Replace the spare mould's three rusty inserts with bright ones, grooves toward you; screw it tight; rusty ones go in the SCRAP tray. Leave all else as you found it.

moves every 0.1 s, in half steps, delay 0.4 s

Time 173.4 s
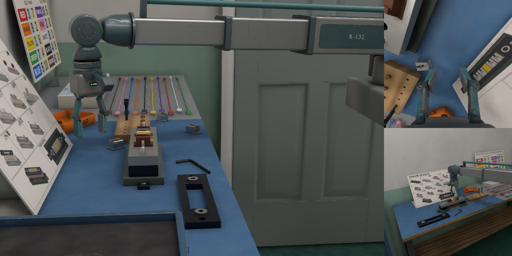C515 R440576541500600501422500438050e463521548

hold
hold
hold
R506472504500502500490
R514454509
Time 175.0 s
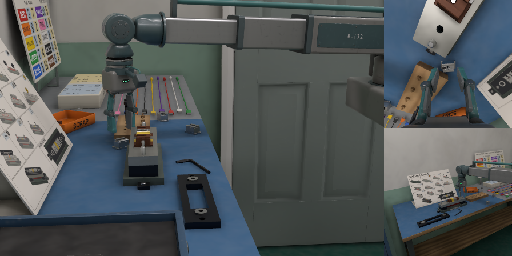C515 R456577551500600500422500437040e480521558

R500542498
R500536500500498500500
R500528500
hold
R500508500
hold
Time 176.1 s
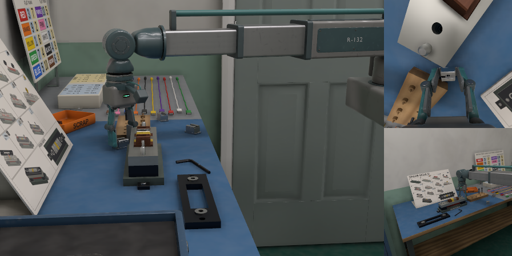C515 R456585551500600500423500436040e480529558

hold
hold
hold
R500470500
R500440498
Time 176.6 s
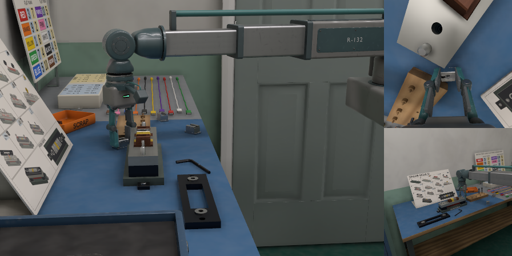C515 R456586551500600500423500436029e480529558

R502410492500502500500
R507400482500506500500
R516404461500516500500
R526414435500526500500
R537434406500536500500
R546456386500544500500
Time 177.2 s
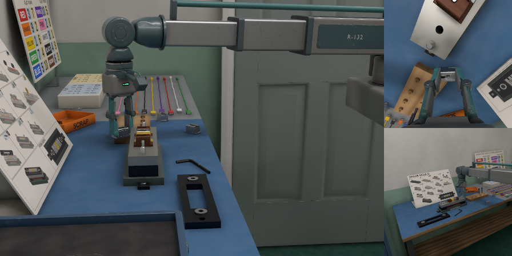C515 R456576551500600500423500436029e480522558

R551472373500550500500
R554480367500554498500
R554484365500554498500
R551490369498552500500
R542512394498542500500
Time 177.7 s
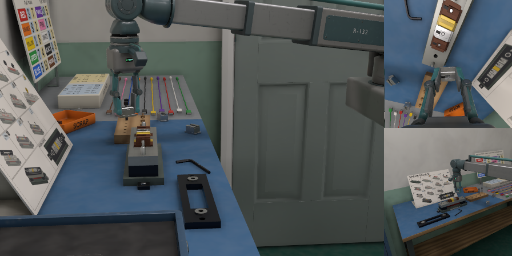C515 R462562535499600500411500454029e484509546

R530536424498530500500
R516538459500518500500
hold
R502508494
hold
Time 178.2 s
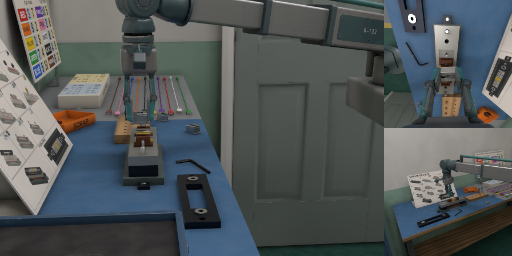C515 R472561510500600500401500487029e493506523

hold
R500504496
R500508492
R499508490
R498506494
R498506498
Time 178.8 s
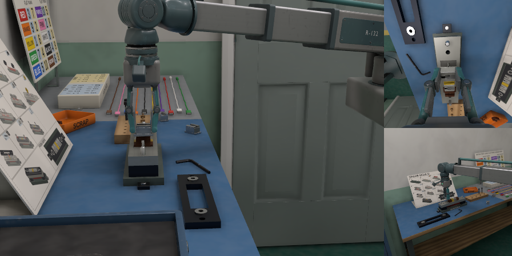C515 R473565506500600500400500492029e495511519

R500510500
R500512500
R500512500
hold
R500504500
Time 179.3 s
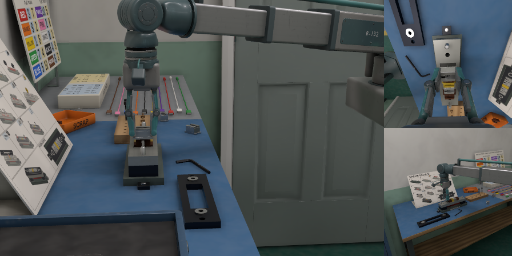C515 R473566505500600500400500492029e494512518

hold
hold
hold
R500506500
R500514500
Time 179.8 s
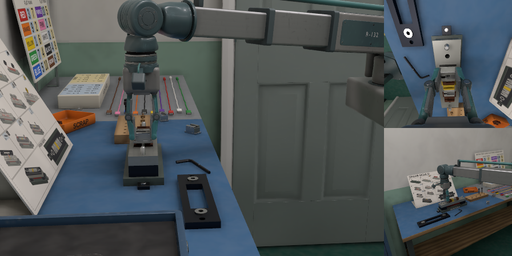C515 R473568505500600500400500492029e494514518

R500520500
R500522500
hold
R500508500
hold
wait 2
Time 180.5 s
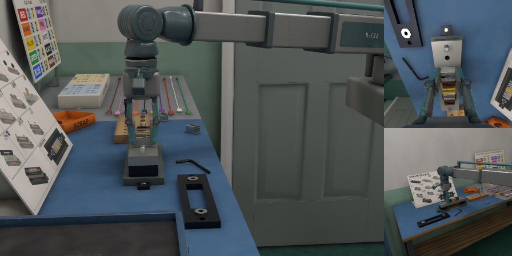C515 R473571505500600500400500492029e494516518

R500502500500500500510
R500502500500500500509
hold
hold
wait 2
R500496500
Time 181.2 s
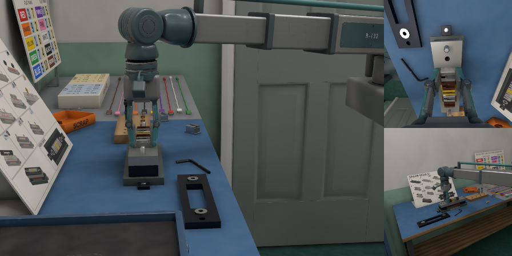C515 R473572505499600500400499492030e494517518

R500480502498500500500
R500462504492500500500
R499456514478500497503
R499462524464500496500
R496476534454500495500
R496488534450500497500
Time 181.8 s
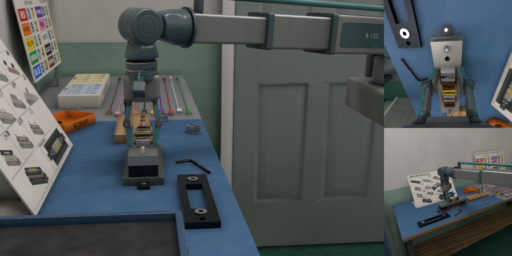C515 R473571505500600500400500492039e494515518

R498508528460500498500
R499526518472500498500
R499534510
R500532504494500500460
R500520502498500500460
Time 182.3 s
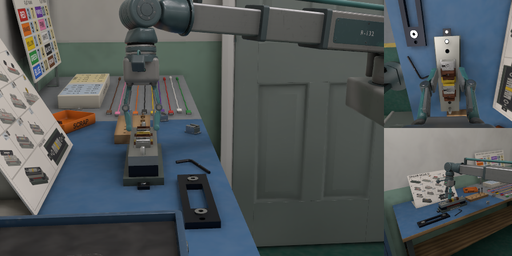C515 R472565510502597474400500492042e494513537

R500510500500500500460
hold
R500500500500500500467
hold
hold
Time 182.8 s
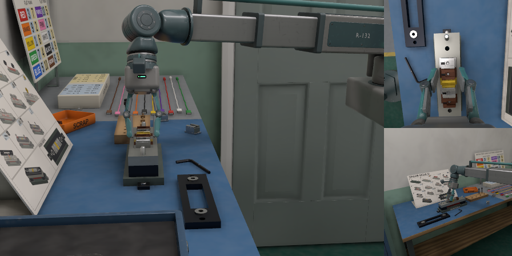C515 R472570512502594466400500492041e494518541

hold
R500482500
R500462500
R500440500
R498432504
R483438523500504500500
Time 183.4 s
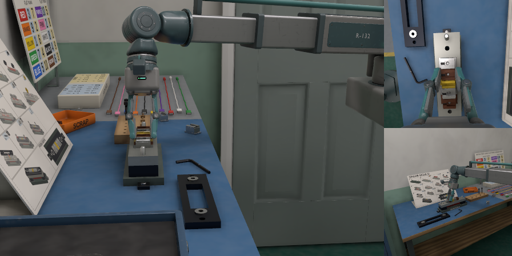C515 R472570512502594465400500492029e494519541

R465452550500508500500
R443476579500512500500
R430498598500516500500
R422514610500518500500
R419520614500520500500
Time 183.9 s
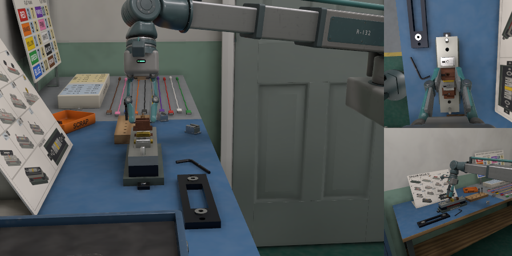C515 R471559513502594466400500493029e492508544

R419520616502520500500
R419520616502520500500
R419520616502520500500
R417522618500520500500
R417522618500518500500
